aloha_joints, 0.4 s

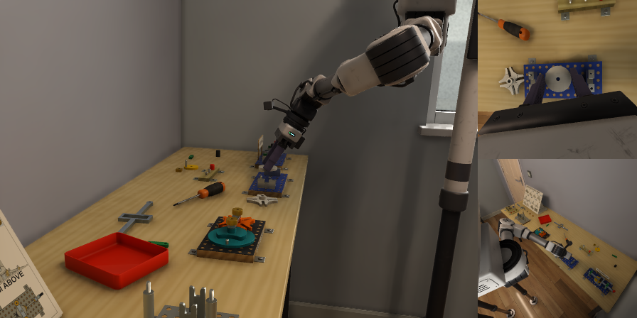R joints -95 84 121 142 150 74 -88, 576 153 65, 45 24 -86, 46 -89 -1, 49. Torso joints 621. Base. Camera 108 1233 350, 45 -87 -23, -89 -46 3
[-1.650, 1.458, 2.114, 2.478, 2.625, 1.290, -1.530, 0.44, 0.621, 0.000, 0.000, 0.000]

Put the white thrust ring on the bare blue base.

[-1.653, 1.431, 2.164, 2.465, 2.681, 1.285, -1.540, 0.35, 0.621, 0.000, 0.000, 0.000]
